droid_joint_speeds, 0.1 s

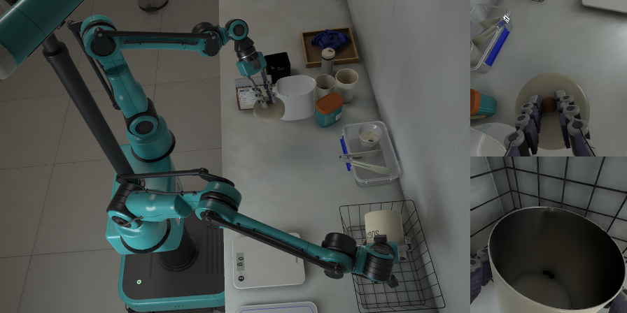R joints 22 63 108 40 85 -110, 788 -302 61, 31 56 -77, -95 15 -28, 103. L joints 18 -2 113 34 82 101, 479 176 215, 30 -49 -82, -85 -53 0, 19. Torso joints 56. Camera 468 -854 1345, -8 58 -81, 99 -3 -12

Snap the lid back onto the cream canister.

[0.03, 0.03, 0.03, 0.13, 0.03, -0.02, 0.19, 0.00, 0.00, 0.00, 0.00, 0.00, 0.00, 1.00, 0.000]
